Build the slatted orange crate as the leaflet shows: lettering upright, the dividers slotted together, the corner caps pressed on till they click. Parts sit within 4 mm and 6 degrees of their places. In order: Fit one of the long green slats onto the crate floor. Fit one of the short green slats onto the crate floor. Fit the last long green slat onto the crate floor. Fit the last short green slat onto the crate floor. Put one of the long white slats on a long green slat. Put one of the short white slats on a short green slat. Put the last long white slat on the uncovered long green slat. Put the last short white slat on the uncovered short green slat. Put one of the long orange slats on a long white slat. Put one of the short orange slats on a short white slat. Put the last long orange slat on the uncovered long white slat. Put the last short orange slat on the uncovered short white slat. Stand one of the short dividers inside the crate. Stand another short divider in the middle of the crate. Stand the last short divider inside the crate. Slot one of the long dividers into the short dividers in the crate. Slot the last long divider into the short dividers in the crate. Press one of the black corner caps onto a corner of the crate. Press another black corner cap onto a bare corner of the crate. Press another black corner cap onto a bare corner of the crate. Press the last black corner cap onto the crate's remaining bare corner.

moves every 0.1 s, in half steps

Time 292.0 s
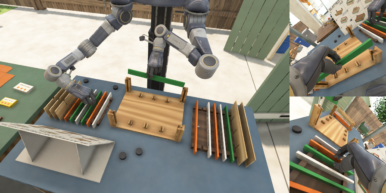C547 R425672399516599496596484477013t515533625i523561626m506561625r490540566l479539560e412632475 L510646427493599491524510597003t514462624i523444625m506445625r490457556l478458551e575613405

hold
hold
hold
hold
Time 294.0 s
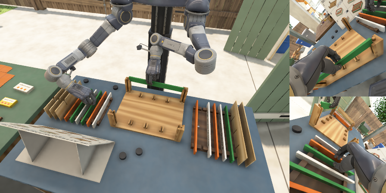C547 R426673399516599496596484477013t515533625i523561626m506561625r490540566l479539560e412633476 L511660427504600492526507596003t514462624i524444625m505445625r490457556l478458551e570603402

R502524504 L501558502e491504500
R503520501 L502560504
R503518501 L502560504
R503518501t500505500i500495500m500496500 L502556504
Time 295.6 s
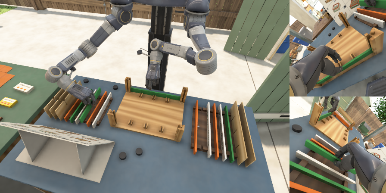C547 R426672399515599496596484477003t515538624i523556626m507556625r490540560l479540554e413633476 L511663427503600496526503597017t514470625i524438625m506438625r490459562l478460556e571604403

R515418499 L514402492507506505500t501493499i499502500m500503499r500501503e554448496
R529408496t503519492i498490496r500501497l500501498 L530414484506512503500t500497500m500502500r500501503l501501503
R542404494 L553450467503524501500t501494498i499503499m500503499r500500501l501500500
R552406491e492474481 L571486455500534500500t500502500i500501500m500500501l500500501
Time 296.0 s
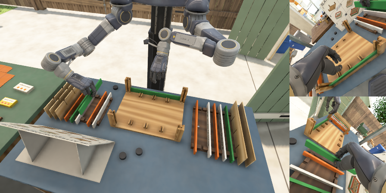C547 R432652397515599496596484477003t515538624i523556626m507556625r490541557l478541552e410629474 L518649422501600500539500592009t515464624i523440625m506440625r490460566l479461559e590594404

R572424491r500501499l500501499e498480479 L582504450498536501500
R590448491500500500500 L582506450497536499500m500499500
R599474490498502501500 L580506451499538498500e637446629
R604492490r499501499 L577506450499538498500e598434625
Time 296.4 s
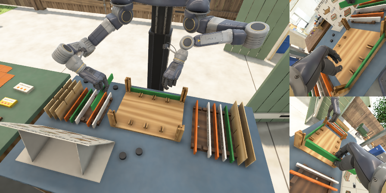C547 R452643394514599496596485476003t515538624i523556626m507556625r490541557l478542551e412627469 L536650410502600499563500578012t515467624i523440625m506439625r490460566l478461560e627584427

R600500492498500501500 L572506453497536499500e563432605
R591500492 L567504455498532501500e533438580
R585498493498500501500 L563502457498530501500e521462561
R583500494 L561502461497530499500e515488546
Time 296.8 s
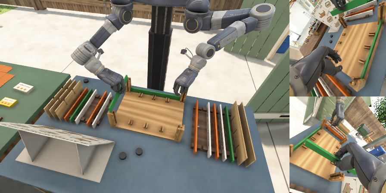C547 R472643392513599495596486477003t515538624i523556626m507556625r490542556l478542551e417629463 L551651400502600497579500561013t515467624i523440625m506439625r490460566l478461560e637572446

R581498495498500501500 L559504462496528497500e520528537
R589498493 L563504457497532499500e525576534
R600498492498500501500 L571506455499538498500
R606498491 L577506452499540498500
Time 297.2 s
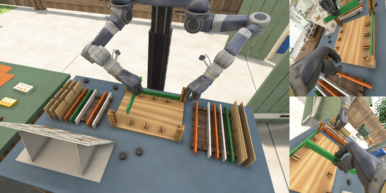C547 R493643390512599495596487477003t515538624i523556626m507556625r490542556l478542551e423628455 L566653389502600495592500539013t515467624i523440625m506439625r490460566l478461560e642584454

R606498491498500501500e543486452 L577504452497540499500
R606500491498500501500e545482453 L574504452497538499500
R604498492496500502500 L574506452498538496500
R604498492 L576506451498538496500e483518455
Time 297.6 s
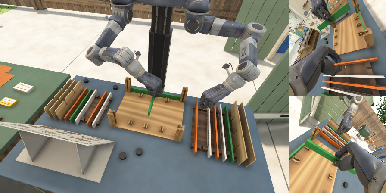C547 R517643387510599493597489477003t515538624i523556626m507556625r490542556l478542551e434625445 L583654378501600494599500511013t515467624i523440625m506439625r490460566l478461560e641594451

R604498492498500501500 L577504450496538497500e478510446
R604498492 L577506450496538497500e473506440
R604498492498500501500 L576508451498536496500e465504435
R601498494 L567518460495530496500e466510441
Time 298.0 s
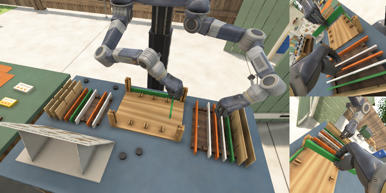C547 R540643384509599493597490477003t515538624i523556626m507556625r490542556l478542551e449620435 L599656366499600492599499484013t515467624i523440625m506439625r490460566l478461560e635596439

R594500493496502502500 L556532473491522496500e476512463
R567510498 L544546485487512498500
R537520501497500499500 L533552494486504499500
R513518502 L524552498487500498500
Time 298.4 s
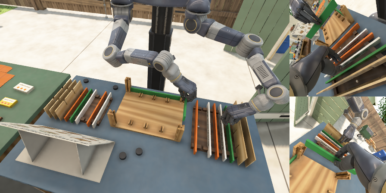C547 R554646383508599492597491477003t515538624i523556626m507556625r490542556l478542551e461617432 L608667362499599483597497476013t515467624i523440625m506439625r490460566l478461560e632601435

L520546499489500497500
R496498502 L511528499493500499500
hold
L499498503
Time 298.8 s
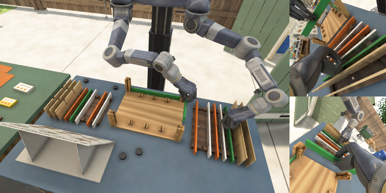C547 R553646383508599492597490477003t515538624i523556626m507556625r490542556l478542551e461618432 L611672362499598479597496476013t515467624i523440625m506439625r490460566l478461560e632605436

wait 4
L496498502
R497498504
hold
L497496504
hold
R496504502
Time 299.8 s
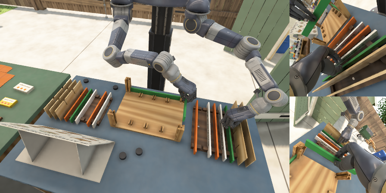C547 R553646383508599492597490477003t515538624i523556626m507556625r490542556l478542551e461618432 L610672362500598479597496476013t515467624i523440625m506439625r490460566l478461560e632605437

R495518503501500502500
R495528503
R497526504t503518493i499490496m498490495r500501500
R497520504
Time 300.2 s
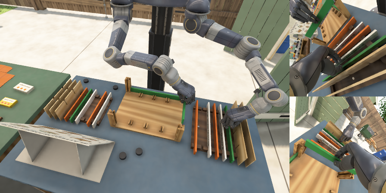C547 R553651383507599492597491477003t515538624i523556626m507556625r490542556l478542551e461620433 L610672362500598479597496476013t515467624i523440625m506439625r490460566l478461560e632605437

R498514505502500499500
R498514505504500500500t503519493m500492496
R498516501508500498500
R497514499510500497500
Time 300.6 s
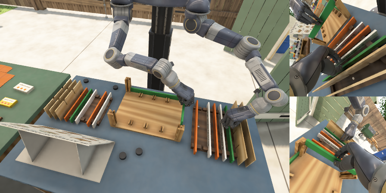C547 R553655383508600496597491477003t515538624i525556625m506556625r490543556l478542551e462622434 L610672362500598479597496476013t515467624i523440625m506439625r490460566l478461560e632605437

hold
hold
hold
R498522501501500502500 L503506501499500498500
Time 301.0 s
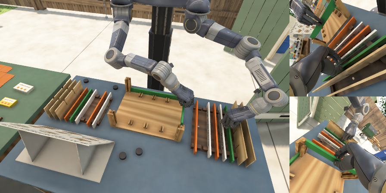C547 R553656383509600498597491476003t515538624i525556625m506556625r490543556l478542551e462622434 L610672362500598479597496476013t515467624i523440625m506439625r490460566l478461560e632605437

R498548501e509510504 L507516501
R499562503504500503500 L507520501497502499500
R499560503504500503500 L503518501
R499558503504500503500 L501516502
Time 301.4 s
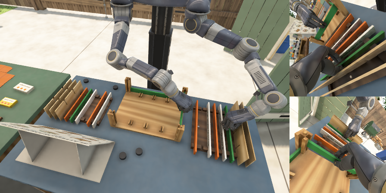C547 R553668383507600501597494476003t515538624i525556625m506556625r490543556l478542551e464625436 L612676361500598478597495476013t515467624i523440625m506439625r490460566l478461560e631607436

R499556503 L499514503t500496500i500504500m500504500
R499548503501500502500 L502510504t500496500
R499536503501500502500t502514495i498493497m500493497 L502508504t500496500i500505500m500503501
R499518503t501505499i499497499m500498499 Lt500501500i500505500m500503501
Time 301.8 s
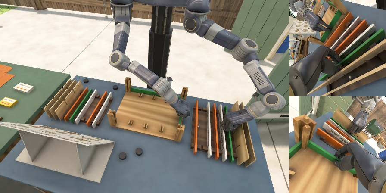C547 R553679383505600502597495476003t515538624i525556625m506556625r490543556l478542551e467629437 L612677361499597478597495476006t515464624i524443626m506443625r490460566l478461560e630608436

Rt500499500i500501500m500501500 Lt500499500i500501500m500499501
R498500501t500498500i500502500m500502500 Lt501491497i499503498m500502498r500500499l501500499
Rt500497500i500503500m500503500 Lt502482494i499505497m500504497r500500497l501500497
Rt500496500i500504500m500504500 Lt502480492i498508496m500508496
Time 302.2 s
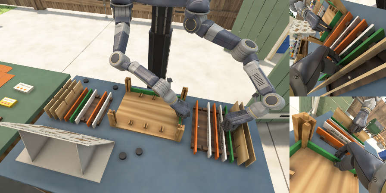C547 R553680383505600503597495476008t515535625i524558625m506558625r490543556l478542551e467629438 L612679361500598478597495476004t515463624i524444625m506444624r490460565l479461559e630609436

R499496503t500495500i500505500m500505500r500499502l501498502 L499498503t502482493i498509496r500500497
Rm500503500r500498506l500499503 Li498510496m499508496r500500497l501500497
Ri499502500r500499504l501498506
Rr500499503 Lt502485494i499508497r500500497
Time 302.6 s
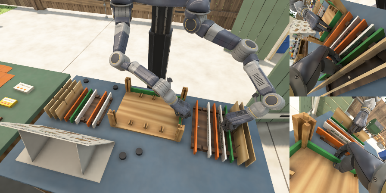C547 R553679383505600502597495476017t515531625i524563625m506562625r490541561l478540555e467629438 L612678361500598478597494476003t515462624i524444625m506444624r490460561l479461555e630609436

Rr500500502l500500503 Lt502488496i499506498m500505498r500500497l500500498
Rl500500502 Lt502486495i498507497m500506497l500500498
Rr500500502l500500502 Lt502484494i498508497m500507497r500499497l500500498
Rr500500502 Lt502482493i498510497m499508496l500499498
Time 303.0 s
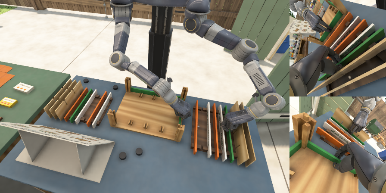C547 R553679383505600502597495476017t515531625i524563626m506562625r490541563l478540558e467629438 L612678361500598478597495476003t515462624i523444625m507444624r490460558l479460553e630608436

R499494503r500500502 L499500503i498509497e499492494
R499464503499500503500r500500502e496482488 L499488503r500499499
R498430501e492466481 L499470503l500499499
R498406501497500504500e492456477 L499448503t502485495i499508497m500506497r500499499
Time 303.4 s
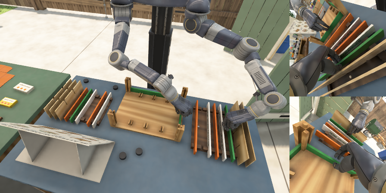C547 R553672383504600502597496476017t515531625i524563626m506562625r490541565l478539559e466625435 L612675361500598478597495476003t515462624i523444625m506444624r490459557l478459552e631606436

R498402505497500504500r500499501 L497436504t502488496i499506498m500505498r499499499l500499499
R498436505 L497456504r499499499e502496504
L496482502t502487495i499507497r499499499e493526499
R498500501501500502500 Lt502485495i499508497m499507497e487542498
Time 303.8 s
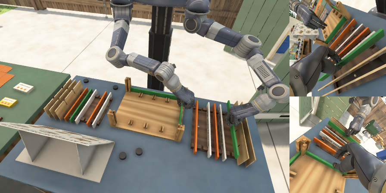C547 R553658383502600501597498476017t515531625i524563626m506562625r490540566l478539559e465620433 L612666361500598478597494476004t515462624i523444625m506444625r490458556l478458551e632605437

R498500501 L498500501t502483493i498509496m499508496r500499500e487538498
Lt502482493e486534496
R497494504t500501500m500501500 L496494505e486530496
R487464505498500501500t500505499i500497500m500499500r500500499 L481464508e496512505
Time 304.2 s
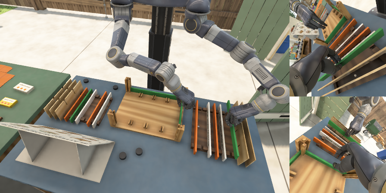C547 R553658383502600501597499476017t515531625i524563626m506563625r490540566l478539559e465619432 L612666361500598478597495476003t515462624i523444625m506444624r490457556l478458551e630613438

R470432507t500502500i500498500r500501500 L463430511e507490505
R438444511498500501500t500504499i500498499 L447412515e512478505
R406480514t500499500i500501500 L437412518500498500500e510476502
R392502514i500501500 L424424515500492500500
